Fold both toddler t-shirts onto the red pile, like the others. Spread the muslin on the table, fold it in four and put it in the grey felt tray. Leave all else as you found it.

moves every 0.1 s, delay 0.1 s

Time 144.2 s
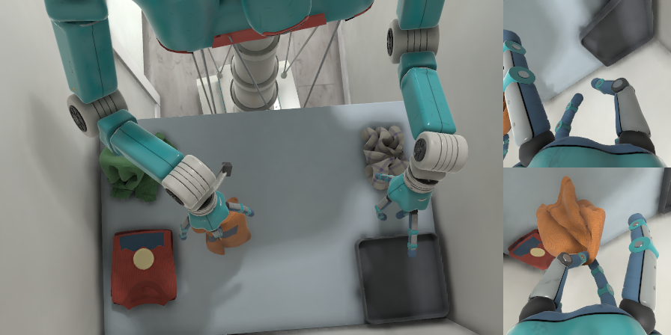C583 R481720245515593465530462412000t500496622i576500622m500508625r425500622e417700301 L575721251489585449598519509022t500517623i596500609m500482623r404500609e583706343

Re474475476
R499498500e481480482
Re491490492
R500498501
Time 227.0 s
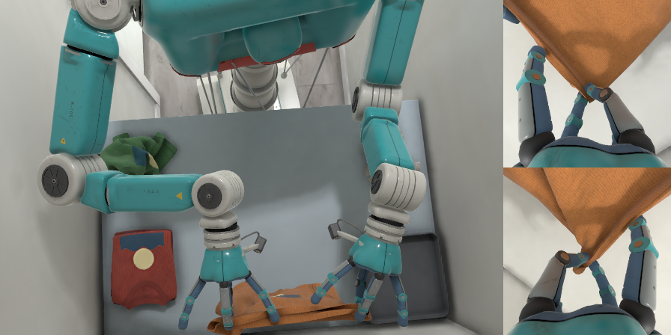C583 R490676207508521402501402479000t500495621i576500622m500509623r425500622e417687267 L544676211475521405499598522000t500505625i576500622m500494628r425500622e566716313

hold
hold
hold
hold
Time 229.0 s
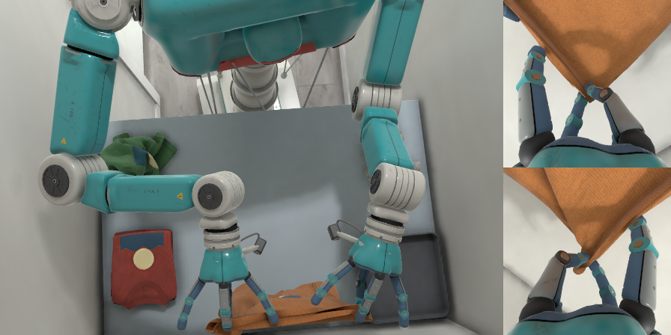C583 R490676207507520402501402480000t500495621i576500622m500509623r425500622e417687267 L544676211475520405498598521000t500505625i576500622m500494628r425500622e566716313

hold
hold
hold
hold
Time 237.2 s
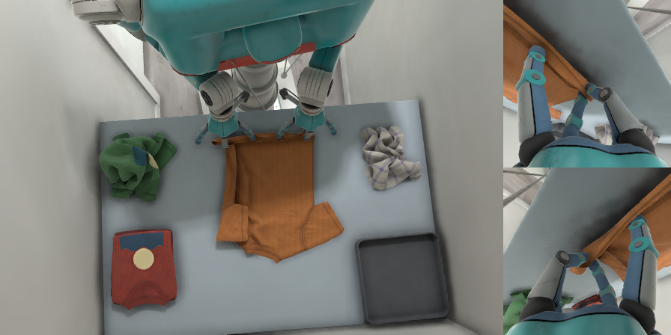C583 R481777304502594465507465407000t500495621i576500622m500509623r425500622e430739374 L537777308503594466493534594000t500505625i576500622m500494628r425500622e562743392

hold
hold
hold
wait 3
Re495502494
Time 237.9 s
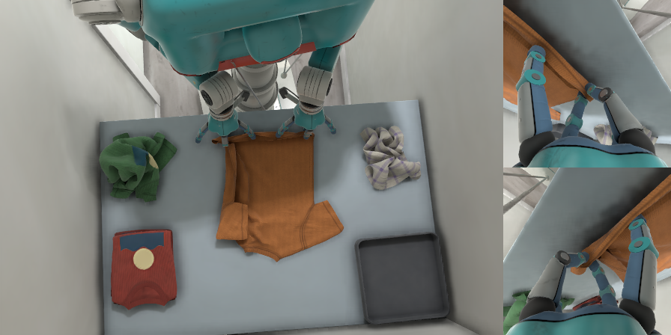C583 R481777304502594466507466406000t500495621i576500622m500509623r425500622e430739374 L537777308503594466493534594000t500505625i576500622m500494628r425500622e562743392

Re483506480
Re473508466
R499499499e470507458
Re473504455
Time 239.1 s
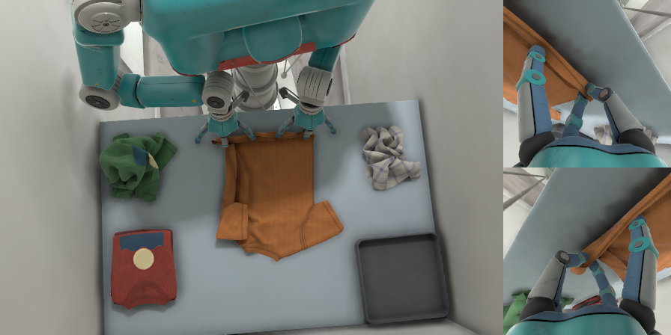C583 R481777304502594465507465406000t500495621i576500622m500509623r425500622e408739326 L537777308503594466493534594000t500505625i576500622m500494628r425500622e562743392

Re502483456
Re506481457
R500499500e509479458
Re512478460
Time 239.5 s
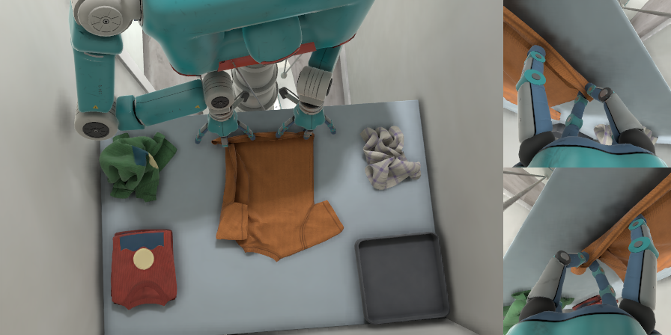C583 R481777304502594465507465406000t500495621i576500622m500509623r425500622e410729302 L537777308503594466493534594000t500505625i576500622m500494628r425500622e562743392

Re514477462
Re517475463
Rt500527476m500461457e518476468
R498499501501501500500t500516487i506500497m500471474r494500497
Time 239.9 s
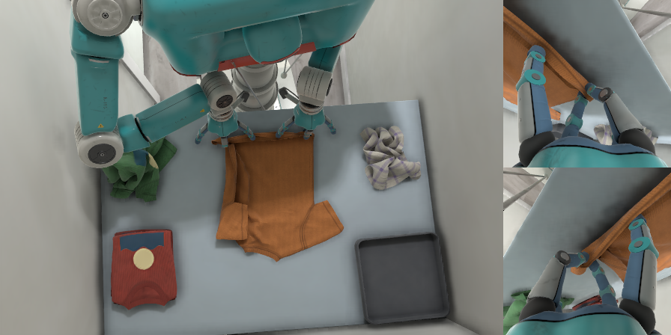C583 R481777304502594466508465406000t500495621i576500622m500509623r425500622e417719286 L537777308503594466493534594000t500505625i576500622m500494628r425500622e562743392

R497499503503501500500t500494499i512500493m500497494r488500494
R497499504503500500500t500480502i519500488m500516500r485500491e497498499
R497499504502499500500t500478503m500520501r488500492e498497498
R497499504502500500500t500479502i510500492m500523503
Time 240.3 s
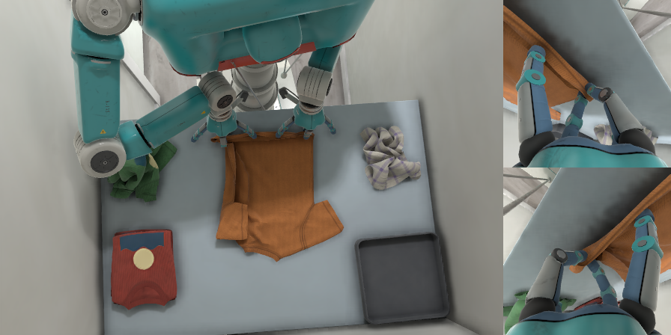C583 R480777305502595468507468405007t500488621i586500617m500509620r414500617e417718285 L537777308503594466493534594000t500505625i576500622m500494628r425500622e562743392

R498498504502500500500t500492501i504500496m500511502r495500496 L500499500
R498497504502500500500t500499500i503500497m500503501
R498497504t500503500i502500498
R498497504501500500500i502500498m500498500
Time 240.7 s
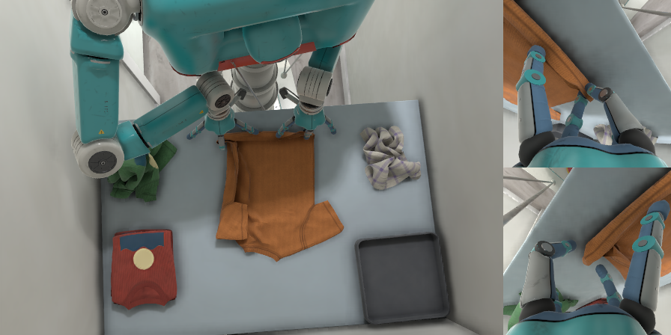C583 R478777306502596471507471405043t500471623i593500611m500528623r409500613e415717285 L537777308503594466493534594000t500505625i576500622m500494628r425500622e562743392

R499496503r497500497
R500491499499499500500i502500498r497500497
R500484494497497501500i504500496
R501476490493495501500r494500495
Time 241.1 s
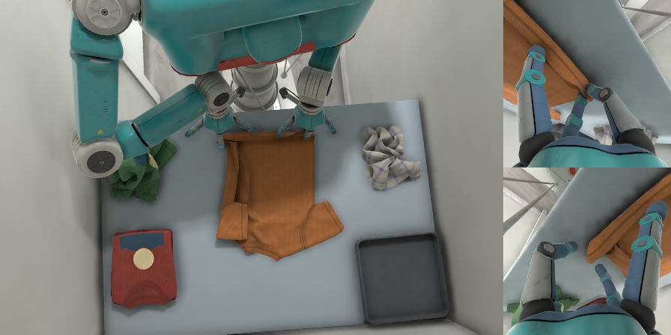C583 R478774307502596471508471405040t500473623i592500612m500527623r409500613e415716284 L537777308503594466493534594000t500505625i576500622m500494628r425500622e562743391

R501473486491494502500
R502478483493492504500e510484484
R503486479497490506500r498500498
R504491477500489508500
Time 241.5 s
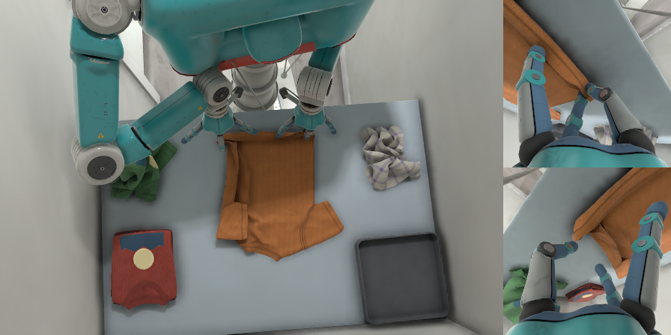C583 R479765300502592461520462410040t500473623i592500612m500527623r404500608e419709278 L537777308503594466493534594000t500505625i576500622m500494628r425500622e562743391

R505493476502489509500
R506493476503489509500
R507494476503489509500
R508494475503489509500e510478486
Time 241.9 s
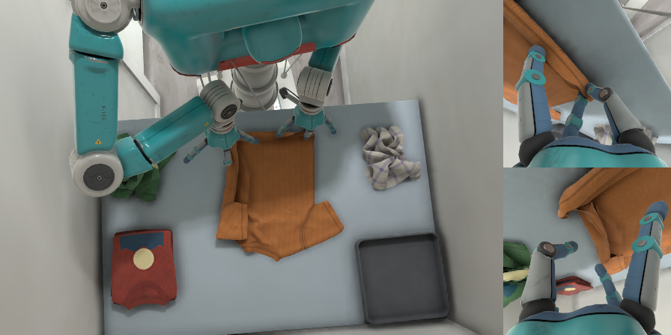C583 R481762289496593464540468414040t500473623i592500612m500527623r404500609e421701272 L537777308503594466493534594000t500505625i576500622m500494628r425500622e562743391

R508495475503488509500
R509495475502488508500
R509496476502488508500
R509497476503489509500
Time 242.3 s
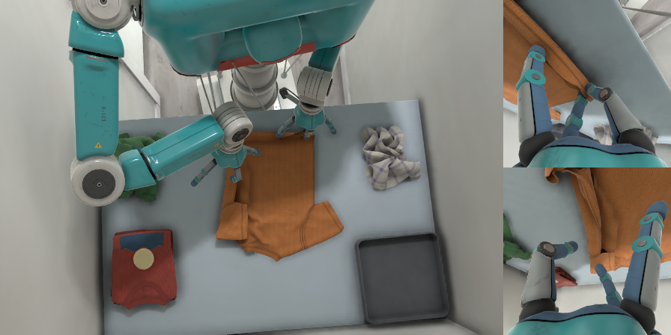C583 R484761279490593466558478422040t500473623i592500612m500527623r404500609e426693267 L537777308503594466493534594000t500505625i576500622m500494628r425500622e562743391

R509497476503489509500
R509497477502488509500
R508497479502488509500
R507498480503488509500
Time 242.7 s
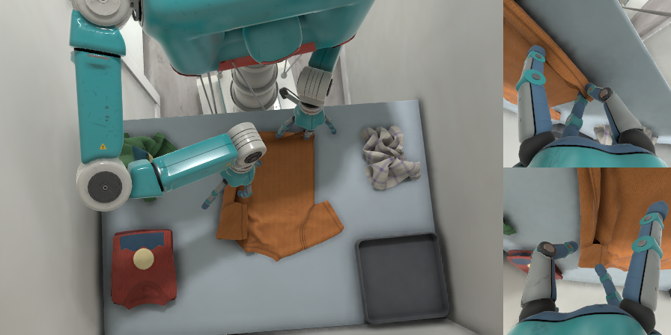C583 R488760268482593467573490432040t500473623i592500612m500527623r404500609e432687265 L537777308503594466493534594000t500505625i576500622m500494628r425500622e562743391

R507499480503488509500
R507499481504489508500
R506499483506490507500
R506499484509490505500
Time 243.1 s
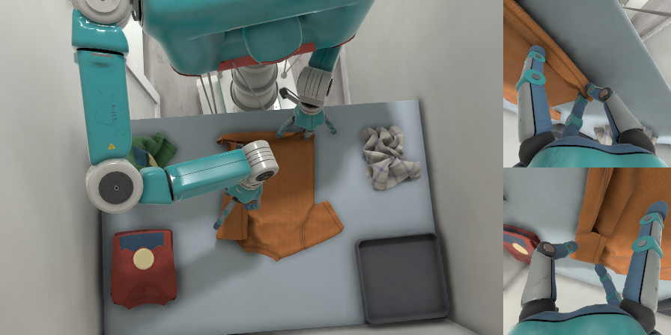C583 R491760260476592469584504446040t500473623i592500612m500527623r404500609e438684264 L537777308503594466493534594000t500505625i576500622m500494628r425500622e562743391

R505500484510490505500
R505500484510490505500
R505501485510490505500
R505502485510490505500
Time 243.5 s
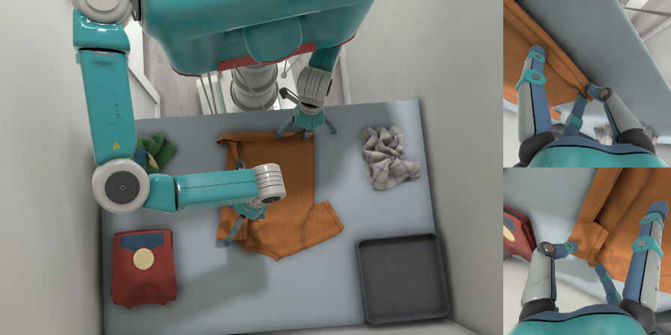C583 R493760253472594479590518460040t500473623i592500612m500527623r404500609e441683264 L537777308503594466493534594000t500505625i576500622m500494628r425500622e562743391

R505502486510490505500
R505503487510490505500
R504503487509490505500
R504504487509490505500
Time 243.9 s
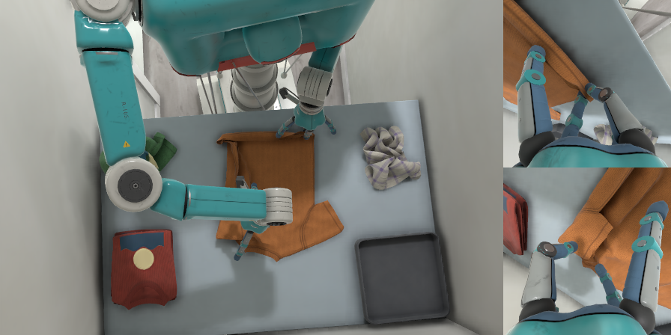C583 R495762247467594489593530478040t500473623i592500612m500527623r404500609e448684265 L537777308503594466493534594000t500505625i576500622m500494628r425500622e562743391

R504504488510490505500
R504504490509490504500
R503503492508492504500
R502503495506494503500
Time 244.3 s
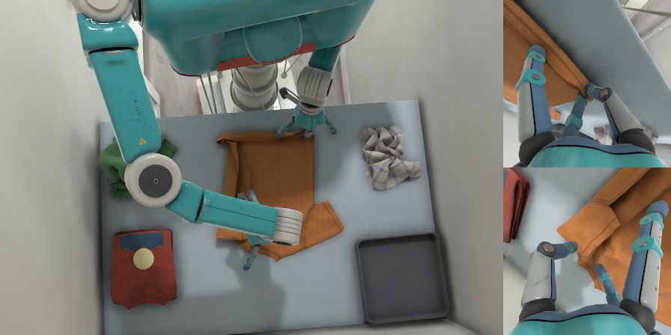C583 R497764242462593496593537494040t500473623i592500612m500527623r404500609e454686267 L537777308503594466493534594000t500505625i576500622m500494628r425500622e562743391

R502502497503496502500
R500500499501498501500
hold
hold
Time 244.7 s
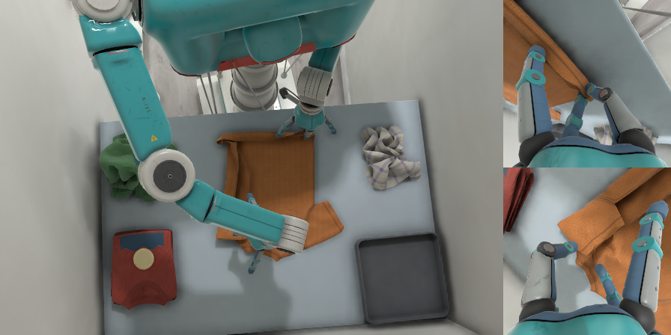C583 R498765241459591499591541502040t500473623i592500612m500527623r404500609e459687269 L537777308503594466493534594000t500505625i576500622m500494628r425500622e562743391

hold
R500501501
R500503502
R500506503
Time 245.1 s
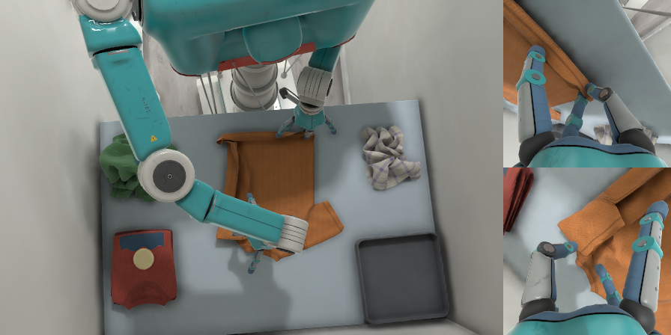C583 R498766241459591499591541502040t500473623i592500612m500527623r404500609e459688269 L537777308503594466493534594000t500505625i576500622m500494628r425500622e562743391

R499509504
R499510505
R498510505
R498510504
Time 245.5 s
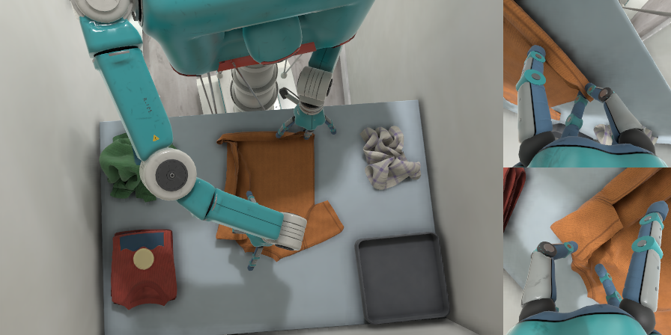C583 R497771243459591499591541502040t500473623i592500612m500527623r404500609e459690270 L537777308503594466493534594000t500505625i576500622m500494628r425500622e562743391

R497510503
R494509502
R492506501
R490503500
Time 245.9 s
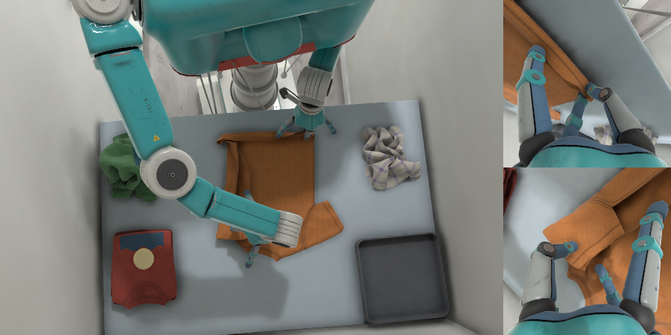C583 R495775243459591499591541502040t500473623i592500612m500527623r404500609e458693271 L537777308503594466493534594000t500505625i576500622m500494628r425500622e562743391

R490500500
R491499500
R494499500
hold
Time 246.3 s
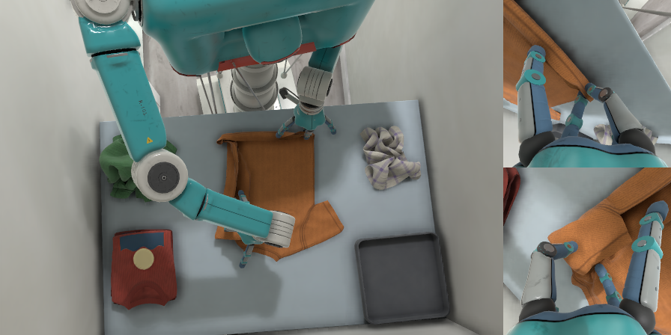C583 R492775243459591499591541502040t500473623i592500612m500527623r404500609e455693270 L537777308503594466493534594000t500505625i576500622m500494628r425500622e562743391

hold
hold
R498499501t500505500m500495500
R497499501
R497499501t500505500m500495500
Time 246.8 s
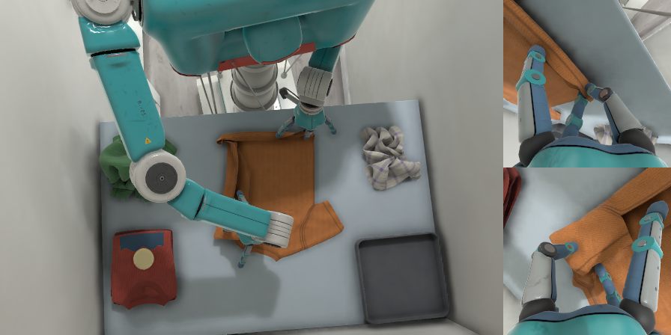C583 R490775243459591499591541502034t500476623i592500612m500524623r404500609e453693269 L537777308503594466493534594000t500505625i576500622m500494628r425500622e562743391

R497499501t500505500m500494500
R497500500t500505500m500494500
R497500500t500505500m500494500
Rt500505500m500494500
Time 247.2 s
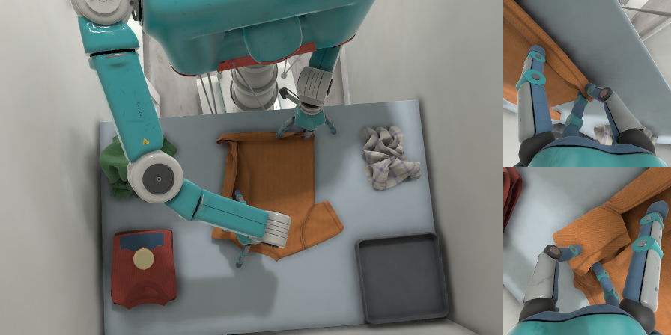C583 R489776243459591499591541502022t500482623i592500612m500518624r404500609e452693269 L537777308503594466493534594000t500505625i576500622m500494628r425500622e562743391

R499498501t500505500m500494500
Rt500505500m500494500
Rt500505500m500494499
R500499500t500505500m500494499
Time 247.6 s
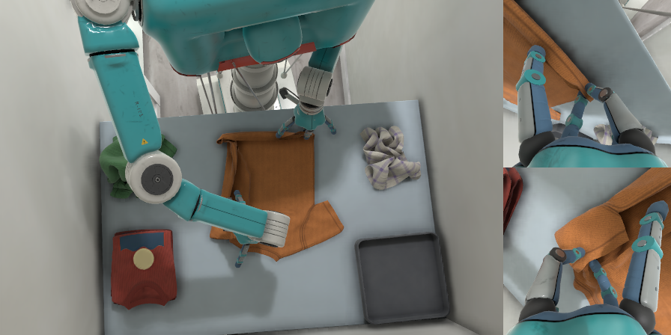C583 R489776243459591499591541502010t500488623i592500612m500512624r404500609e452693269 L537777308503594466493534594000t500505625i576500622m500494628r425500622e562743391

Rt500505500m500494500
Rt500505500m500495500
Rt500505500m500495500
Rt500505500m500493502
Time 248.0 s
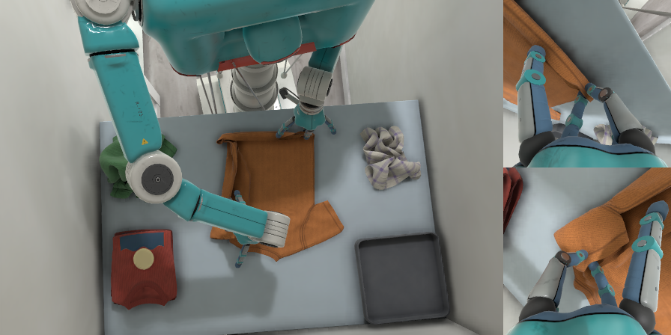C583 R489776243459591499591541502001t500493624i592500612m500507624r404500609e452693269 L537777308503594466493534594000t500505625i576500622m500494628r425500622e562743391

Rt500506499m500492501
Rt500507499m500491499
Rt500509495m500481491r501500501
Rt500523483i501500499m500460472r504500504
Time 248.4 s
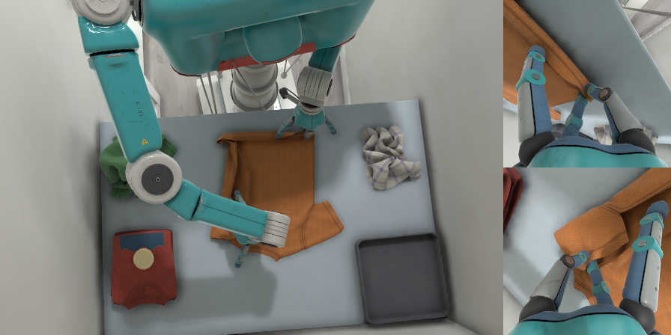C583 R489776243459591499591541502000t500495625i592500612m500507628r404500609e452693269 L537777308503594466493534594000t500505625i576500622m500494628r425500622e562743391

Rt500533469i499500501m500447447r505500504
Rt500535466i496500503m500446440r505500504
Rt500534467i496500503r505500504
Ri496500503r505500504
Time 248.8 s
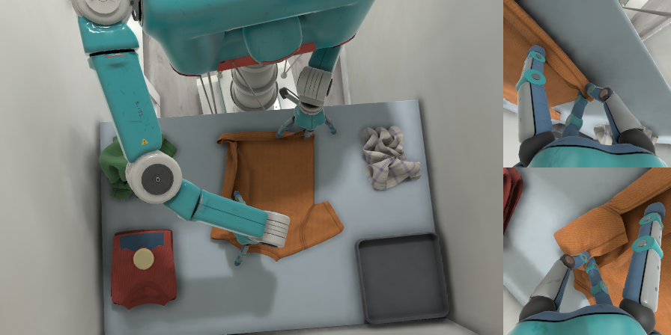C583 R489776243459591499591541502000t500497623i589500615m500503627r409500613e452693269 L537777308503594466493534594000t500505625i576500622m500494628r425500622e562743391

Rt500533468i495500503r506500504
Rr506500504
Rr505500503
R499497500i496500502r506500503
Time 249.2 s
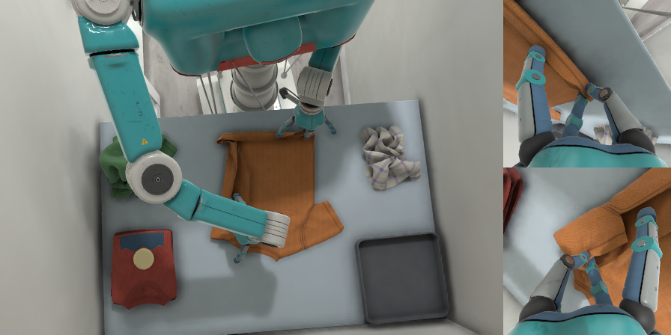C583 R489776243459591499591541502000t500497623i584500618m500503627r416500618e452693269 L537777308503594466493534594000t500505625i576500622m500494628r425500622e562743391

R498494500i495500503r505500503
R497489500499501500500i495500503r505500503
R495485501i496500502r504500502
R492483501e488486493
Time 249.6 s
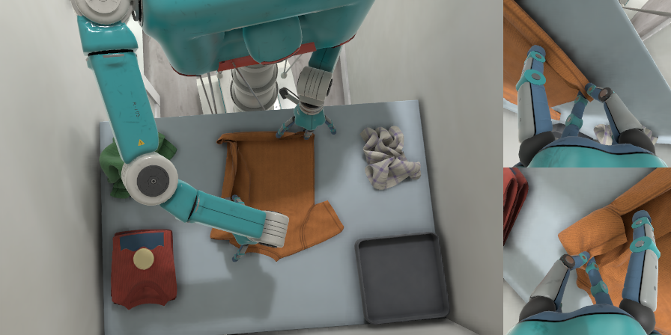C583 R488773243459591499591541501000t500497623i579500620m500503627r420500620e450691268 L537777308503594466493534594000t500505625i576500622m500494628r425500622e562743391

R489484501500501500500
R486486500i498500501r502500500
R482489501500501499500r502500501
R480491501
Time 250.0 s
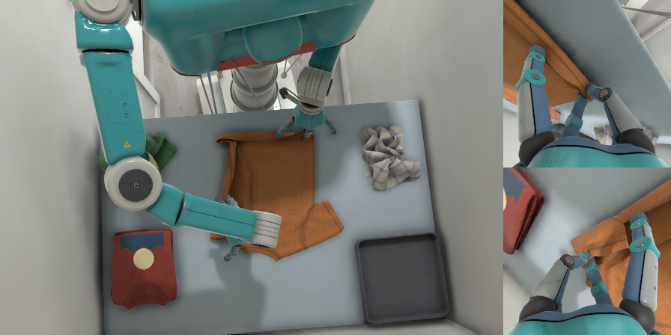C583 R482766243460592499592540500000t500497623i577500622m500503627r424500622e441685265 L537777308503594466493534594000t500505625i576500622m500494628r425500622e562743391

R478493501
R477495501
R477498501500500499500
R478501501500501499500
